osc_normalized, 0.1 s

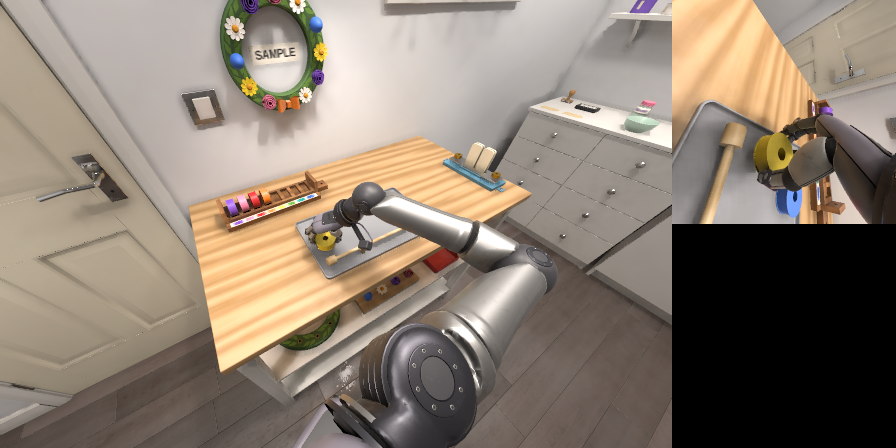R 378 -356 50, 15 -21 -97, 80 60 0, 49, tips 13 9 105, 20 71 106, 5 72 105, -8 35 48. Base. Head -50 45. Camera 101 -65 518, 45 -54 -71, -77 -64 0

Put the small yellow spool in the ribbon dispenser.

[-0.003, -0.011, -0.003, -0.005, -0.002, -0.111, 0.15, 0.000, 0.000, 0.000, 0.000, 0.000, 0.000, 0.000, 0.000, 0.000, 0.000, 0.000, 0.000, 0.000, 0.000, 0.000, 0.000, 0.000]
